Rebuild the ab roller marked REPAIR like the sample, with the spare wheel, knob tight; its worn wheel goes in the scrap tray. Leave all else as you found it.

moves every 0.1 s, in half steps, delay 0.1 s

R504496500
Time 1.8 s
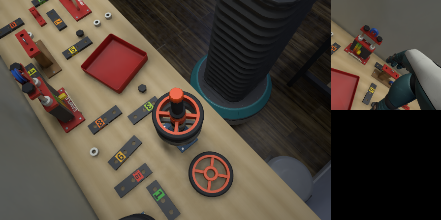C568 R418596397500600500426500433096t515488623i521606624m504606625r487607622l472604602e479610431

B500503504
B501511514
B501521528
B501531542
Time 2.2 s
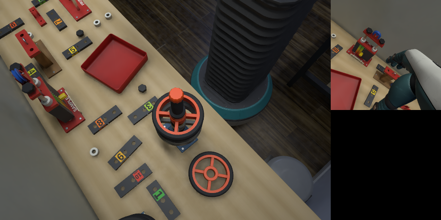C568 R421596391501600499428500431096t515488623i521606624m504606625r487607622l472604602e480610428

B500540553
B500547562
B500551569
B500554573
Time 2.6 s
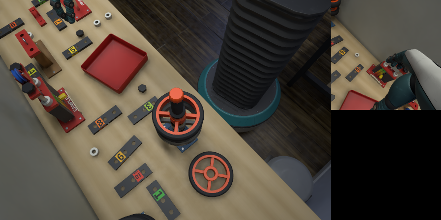C568 R445596350500600500441500420096t515488623i521606624m504606625r487607622l472604602e495610400

B500555574
B500552570
B500549567
B500543559
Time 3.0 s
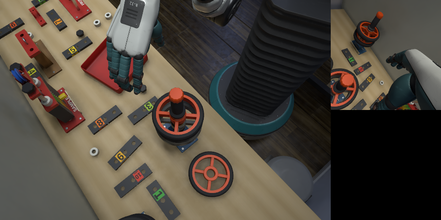C568 R488596302500600500462500408096t515488623i521606624m504606625r487607622l472604602e528610359

B500535547
B501527536
B501516522
hold
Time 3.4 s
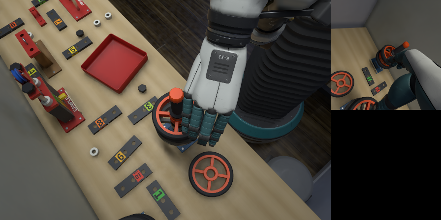C568 R512595284500600500472500404096t515488623i521606624m504606625r487607622l472604602e543610346

hold
hold
hold
hold
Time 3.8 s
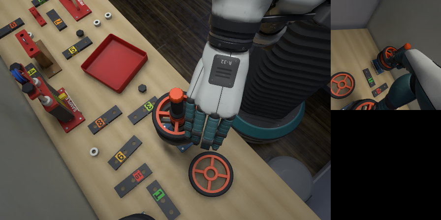C568 R511596284501600500472500404096t515488623i521606624m504606625r487607622l472604602e545610345

hold
hold
hold
hold
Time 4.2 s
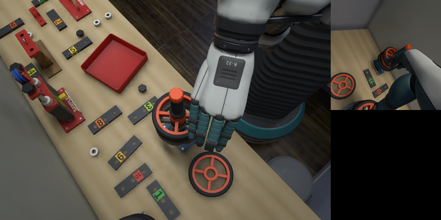C568 R513596283500600500473500404096t515488623i521606624m504606625r487607622l472604602e546610344

hold
hold
Rm500498500
Ri498500500m500481499r500489501l500498501
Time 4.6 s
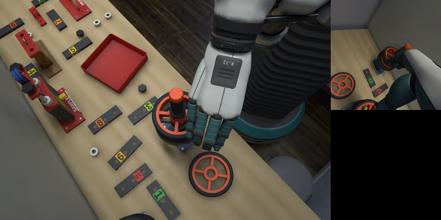C568 R512596283500600500473500404096t515488623i521606624m504606625r487607622l472604602e546610344

Ri496500500m500456485r500458494l502476507
Ri495500500m502444462r502436467l506446496
Rm502458456r503448447l507438468
Ri498500500m502481468r502477454l504461454
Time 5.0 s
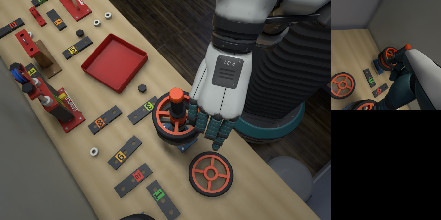C568 R512596283500600500473500404076t515488623i517605624m505553600r488551604l476564606e546610344

Rr501497475l502488462
Rm500499493r500500493
Rm500500495r500500498
Rr500500498l500500498
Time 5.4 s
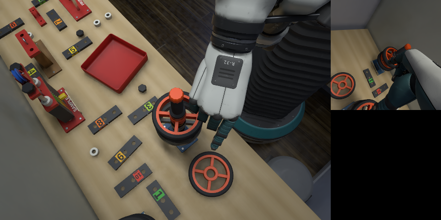C568 R512596283500600500473500404071t515488623i516605624m506543577r490540567l479539561e546610344

R498500505499506498500r500500499
R490504510497514495500
R482508517495522491500
R474512523492530489500
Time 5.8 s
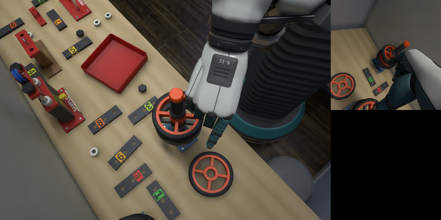C568 R511597284503600499466500406071t515488623i516605624m506544574r490540566l478539560e545611345

R467514527491536487500
R464514531489542483500
R463514536486548483500
R462512539484550484500
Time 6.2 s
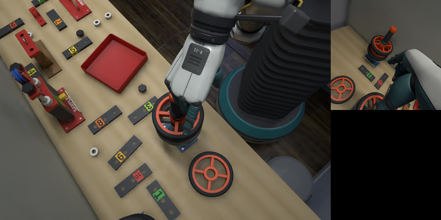C568 R504600290512599489441498419071t515488623i516605624m506544574r490540566l478539560e539617352

R464510538482548485500
R467508539481548486500
R471504539481546486500
R476500539482542487500
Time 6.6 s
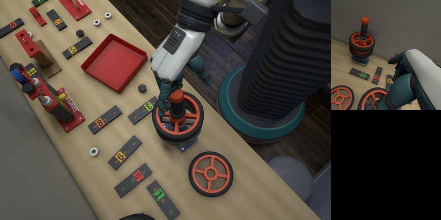C568 R495603297516594470416497446071t515488623i516605624m506544574r490540566l478539560e532624362

R480498534483536489500
R484498529484530491500
R490496524486524492500
R494494519490518494500
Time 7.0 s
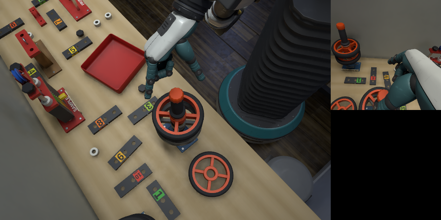C568 R490603304513588454404499471071t515488623i516605624m506544574r490540566l478539560e525629375

R498494513494512497500
R501496506496506497500
hold
hold
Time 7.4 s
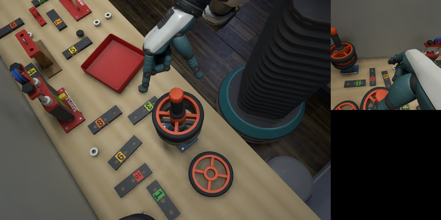C568 R490603305512586450403500476071t515488623i516605624m506544574r490540566l478539560e524629377

hold
hold
hold
R505492502
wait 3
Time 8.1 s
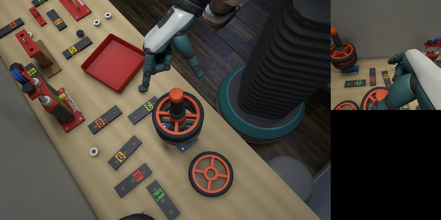C568 R490602305513586450403500476071t515488623i516605624m506544574r490540566l478539560e524629377

R508512502501508502500t500511501i500489501
R512528505501516502500
R514538504500526500500t500513501i500486501
R512544505500530500500t500512500i500487500
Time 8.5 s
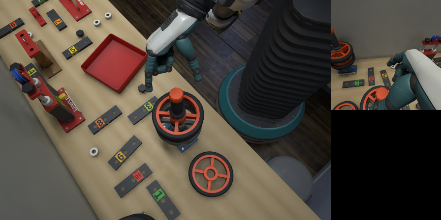C568 R491606305509586450402500482058t515496624i516596625m506544574r490540566l478539560e527632376

R512548505500528500500t500513500i500486500
R509546504501520502500t500512500i500488500
R505538504501512502500t500505500i500495500
R502526504t500504500i500497500
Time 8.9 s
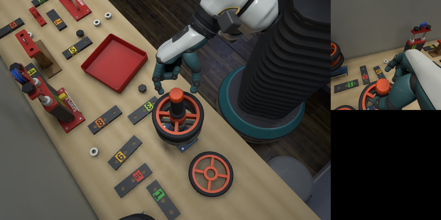C568 R492616306500586449400500501036t515510624i516580625m506544574r490540566l478539560e536640374

R504512503t500503500
hold
Rt500503500i500496500
Rt501512498i501486498m500500498r500500498l501500498
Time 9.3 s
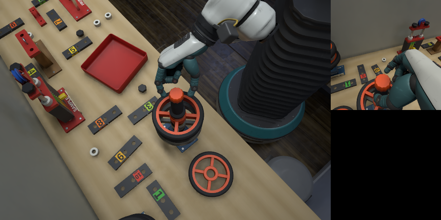C568 R492620307498586449400499503030t515515624i516578625m506544574r490540566l478539560e537643376

Rt500505500i500495500m500500499r500500499l501500499
Ri499498500m500500501r500501500
Rt499501501i499503501r500500501l500500501
Rt499503500m500500501
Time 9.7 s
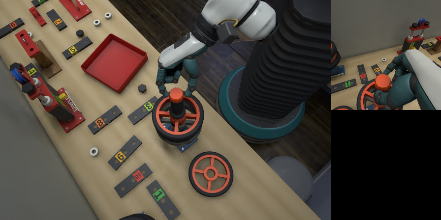C568 R492620306498586449400500503021t515522624i515573625m506543574r490540566l479539559e537642376

Rt500504500
Rt500505500
hold
Rt500504500
Rt501513497i501485497m500500499r500500499l500500499
Rt503528490i504470490m500500497r500500497l501500497
Rt505539481i506460482m500500497
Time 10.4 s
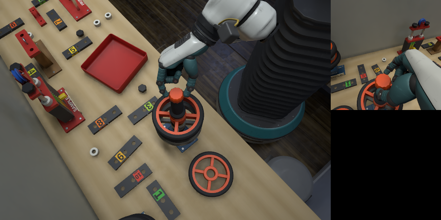C568 R492620306498586449400500503016t515526625i515572626m506543574r490540566l479539560e537642376

Ri506462483m500500497r500500497
Rt504540481i506462483m500500497r500500497l501500497
Rm500500497
R500494500500498500500t504539482m500500497r500500497
R498494501499484498500m500500497r500500497l500500498
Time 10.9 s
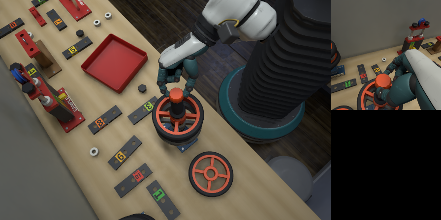C568 R492620306498586449400499503013t515528624i515570625m506543569r490540561l479539555e538643376

R496494502497472499500
R496494502498464501500m500500497r500501498l500501498
R497492499500464500500
R499492498500462500500
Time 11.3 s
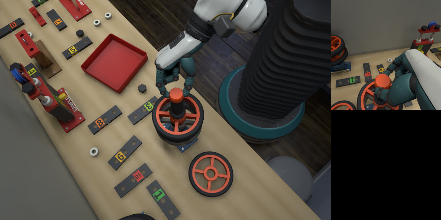C568 R492620307508586450401500483014t519526625i515568624m506543565r491540558l479540553e527639388

R501492497498462501500t500541481i507464484m500501498r499501499l500501499
R501492497497462499500
R501492497499462498500
R501492497499462498500t500541481m500501499r500501499l500501499
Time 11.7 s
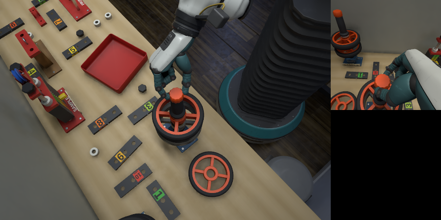C568 R491620307519586453408499462015t519526625i515568625m506544563r490541557l479541552e518633399

R500494496499462498500
R501494497500462500500
R499494498500464500500t503540481i507463483r500502499
R498494496500464500500
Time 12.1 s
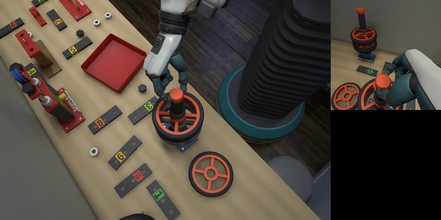C568 R492620306532586460421500438015t515527624i515569625m506545562r490542556l478542551e511624408

R499494498497464499500
R501494497498464501500
R500494496500466500500
R501494497500478500500
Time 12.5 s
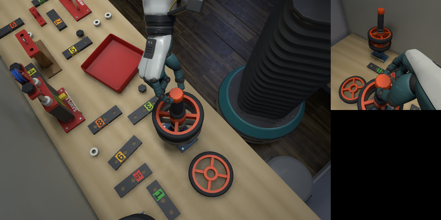C568 R491620306541586469440500420015t514527624i515569625m506545562r490543556l478542551e509619408

hold
hold
Rt503532487i505471489
Rt501511497i502490498
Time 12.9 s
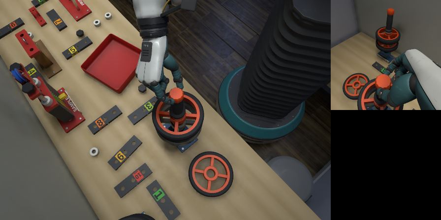C568 R491620306544586474448501414015t514527624i515569625m506545562r490543556l478542551e509619405

Rt500499500i498501500
Rt501496500i496503499
Rt501496500i498503499
hold
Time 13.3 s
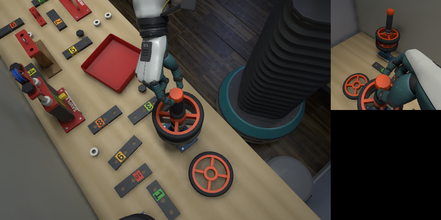C568 R491620306544586474448500415019t513524624i516572625m506545562r490543556l478542551e509619405

R500498500i499500500
R487498493t501497500i500498500m500499502r500499502l500499501
R476498490t501498500m500499505r500498504l500499504
R474498507m500499505
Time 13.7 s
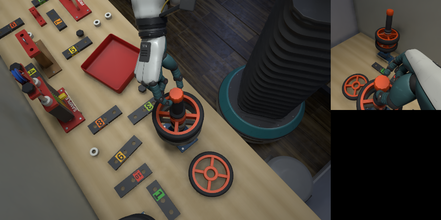C568 R490620306544586473448500415023t514520624i515572625m506545563r490543556l478541551e509620404

R481498531498500501500l501499502
R503496544r500500501l501499501
R531494544t500502500m500500504r500500502l500500502
R551496518m500500505l500500502
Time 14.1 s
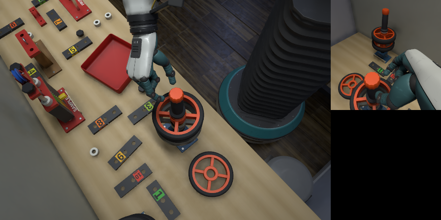C568 R486620310544586473448499415022t515520624i515571625m506544567r490541560l479540554e506613413

R556496485m500500505r500500502
R553498455i501497500m500500502r500500502l500500502
R549498435i502490500m500500501r500500502
R520498432i503482500r500500502
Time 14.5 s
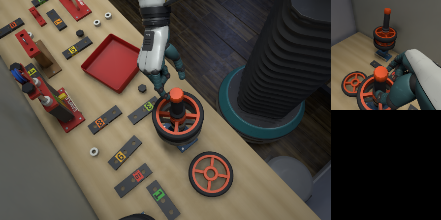C568 R493619310543586471446499416028t515521624i512585625m506544573r490541562l478540557e506614414

R478496444i502489500m500500501l501500501
R453498480i500498500r500499502
R445498516i499502500m500500501
R451498548t496504500i499503500l500499501
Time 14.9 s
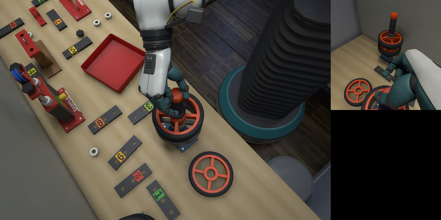C568 R491620299545585473449500414025t522516625i515569625m506544573r490541565l479540558e512622395

R461500562t490508499i500502500
R488502561t486510499
R524504548t485506499
R553496526t496501500
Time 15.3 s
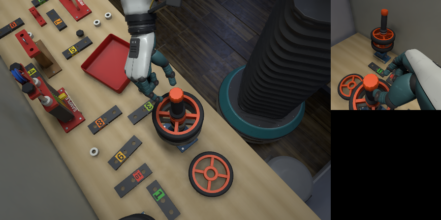C568 R485620310544586473448500415020t518522624i515571625m506544574r490540565l478539559e507615410

R563494495t499498500
R555494467t502497501
R551496443i502492500
R530498434i503483500
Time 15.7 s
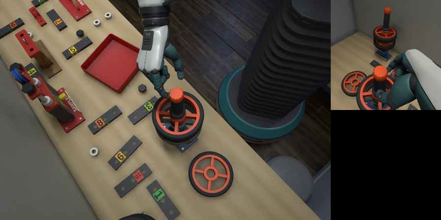C568 R492619311543586472446499416027t514522624i512586625m506544574r490540565l478539559e506612416

R490496440i502485499
R458496466i500497500r500500501
R447498504i500501500
R450498537i500503500
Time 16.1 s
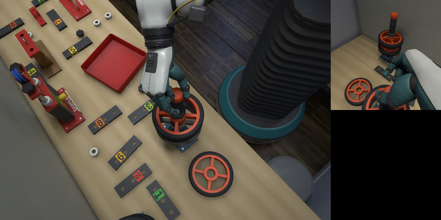C568 R493619299544586473448500414021t517519625i515568625m506544574r490540566l478539559e513624394

R457500558t490505499i500502500
R476500564t484507499
R510506556t482505499
R542502539t489501499
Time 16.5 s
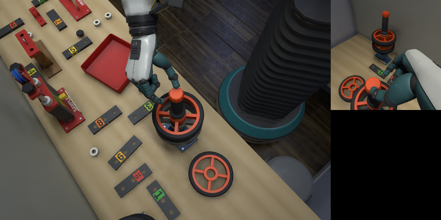C568 R485619310544586473448500415019t517523624i515571625m506544574r490540566l478539559e506613413

R559494508t499499500
R560492476
R553496448t503498501
R545498432i503488500
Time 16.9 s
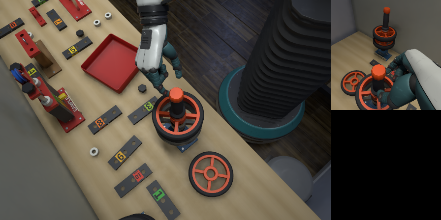C568 R491619313542586472446499416024t513523624i513582626m506544574r490540566l478539559e505610418

R508496436i503483499
R470494453t501500500i501494499
R450498488i499500500
R447500524
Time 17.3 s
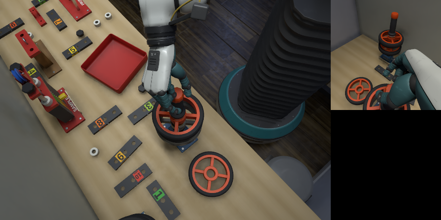C568 R493619298544586473448500414022t517519625i516569625m506544574r490540566l478539559e513623394

R453498551t494505499
R466498562501502502500t490508499i500501500
R493502558t485512499
R529498545t492507499
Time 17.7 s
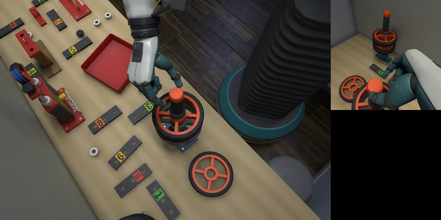C568 R485619307544586473447500415025t520518625i515571625m506544574r490540566l478539559e508617405

R554494520t497501500
R564492488t500498500
R554496461
R549498439i502490499
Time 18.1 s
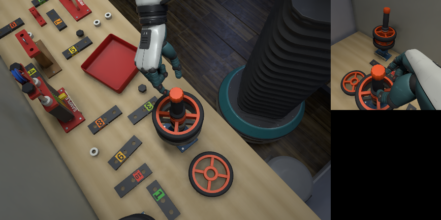C568 R492619312542586472446499416026t514522624i512585626m506544574r490540566l478539559e506614415

R522498436i504482499
R481496444i502488499
R453496473i500498500
R446498509i499502501
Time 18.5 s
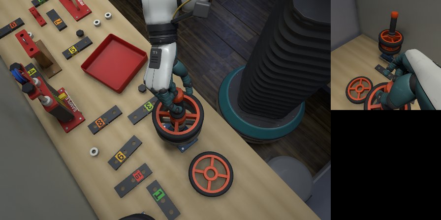C568 R495619300544586473448499415020t515522624i516569625m506544574r490540566l478539559e513624396

R451498540t497505500
R459498559t490510499
R480498563t488513500
R516498550t490512499
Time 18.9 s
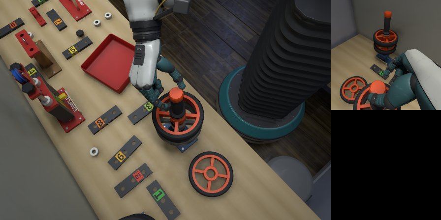C568 R486619305544586473447500415028t521514625i515572626m506544574r490540566l478539559e509619403

R548494533t498502500
R563494502t500498500
R558494473
R550498445i502494499
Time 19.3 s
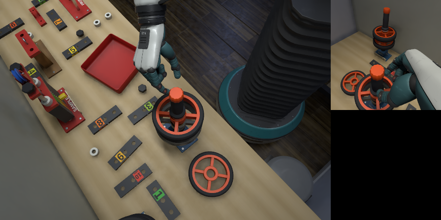C568 R490619313542586472446499416021t514524624i513578626m506544574r490540566l478539559e504607420

R542498440i503484499
R525498463i503483499
Ri501496500
Ri500501500
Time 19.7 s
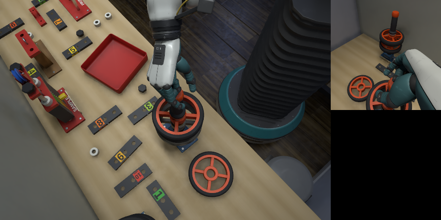C568 R498619303544586473448500415020t515522624i515571625m506544574r490540566l478539559e511623402

hold
hold
R505496497
R507496496
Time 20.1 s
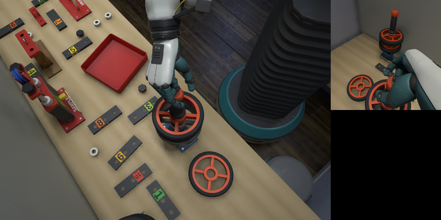C568 R497619304544586473448500415020t515522625i515571625m506544574r490540566l478539559e511622403

R505496497
R504496498
hold
hold
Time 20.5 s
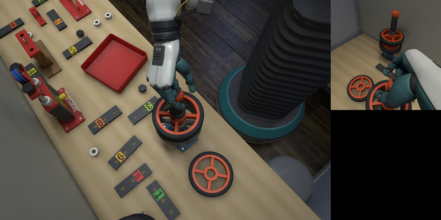C568 R497619303544586473448500415020t515522625i515571625m506544574r490540566l478539559e511623402

R480496481
R460496465
R452496483
R451498518
